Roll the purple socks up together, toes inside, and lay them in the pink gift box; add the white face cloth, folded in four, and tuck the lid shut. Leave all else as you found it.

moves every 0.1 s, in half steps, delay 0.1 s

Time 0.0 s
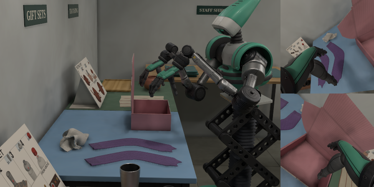C514 R518609753499600500401499485096t515488623i521606624m504606625r487607622l472604602e583628787 L528603671499600500599500515096t515512623i521394624m504394625r487393622l472396602e614601639

hold
R500492500 L500492500
R502478500e504478497 L502476500e501482504
R502458500500500502500e510458496 L502458500500500502500e503466508
R502442502e511442496 L502442502e504452510
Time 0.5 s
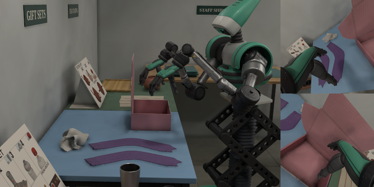C514 R518606753499600500401499485096t515488623i521606624m504606625r487607622l472604602e583627786 L528600671500600501599500515096t515512623i521394624m504394625r487393622l472396602e614600639

R504444501e508444497 L504444501e500452510
R502450502e508448499 L502450502e499454508
R498458500e510450500 L498458500e503456508
R498460500e510450500 L498460500e503458508
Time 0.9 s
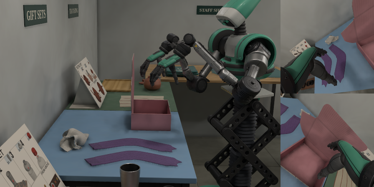C514 R519595753498600500401498485096t515488623i521606624m504606625r487607622l472604602e584616786 L529588671499600501599501515096t515512623i521394624m504394625r487393622l472396602e614591641

R498462498e512452500 L498462500e504460510
R500474500500500498500e517458503 L500474500500500498500e508464509
Re514478502 L500490500e507480507
hold
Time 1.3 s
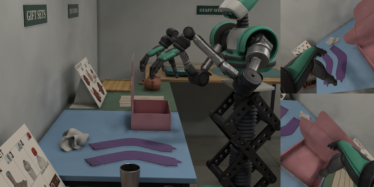C514 R518588753499600500401499485096t515488623i521606624m504606625r487607622l472604602e587606786 L528582671500600501599500515096t515512623i521394624m504394625r487393622l472396602e615583642

hold
hold
hold
hold
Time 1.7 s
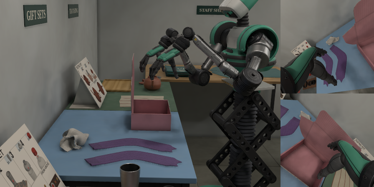C514 R518589753500600500401500485096t515488623i521606624m504606625r487607622l472604602e588606786 L528583671500600501599500515096t515512623i521394624m504394625r487393622l472396602e615582643

B500503499
R500498500 L500498500 B501510498
B503521495
B505532493
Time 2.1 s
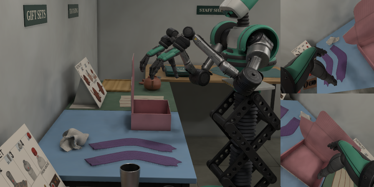C514 R518589752499600499401499485096t515488623i521606624m504606625r487607622l472604602e588606785 L528582670500600500599500515096t515512623i521394624m504394625r488393622l472396602e615582641

B507542490
B508550489
B509556487
B510560487
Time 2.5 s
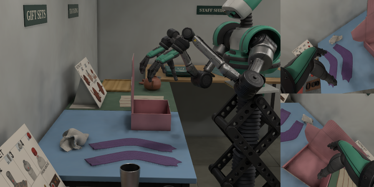C514 R518589737499600500401499488096t515488623i521606624m504606625r487607622l472604602e588606770 L525582655500600500599500512096t515512623i521394624m504394625r488393622l472396602e612582627

B510562486
B510562486
B509559486
B509555487
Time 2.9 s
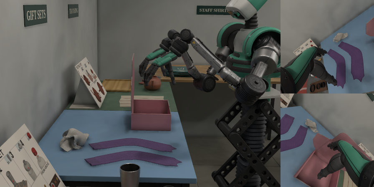C514 R517589716499600500400499492096t515488623i521606624m504606625r487607622l472604602e589606748 L521582634500600501600500508096t515512623i521394624m504394625r487393622l472396602e607582603

B508548489
B506540491
B505531493
B503521495
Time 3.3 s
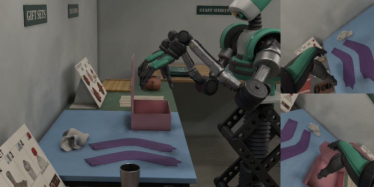C514 R515589701499600500400499495096t515488623i521606624m504606625r487607622l472604602e588606729 L517583619500600501600500505096t515512623i521394624m504394625r487393622l472396602e602582584

B502510497
B504507498
B510513497
B519525495
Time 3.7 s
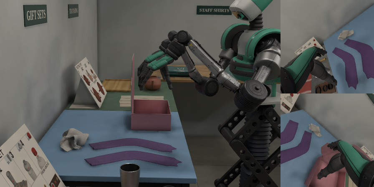C514 R515589698499600500400499496096t515488623i521606624m504606625r487607622l472604602e588606724 L516582616499600500600500504096t515512623i521394624m504394625r488393622l472396602e600582579

B527536492
B534545490
B538550489
B539552488
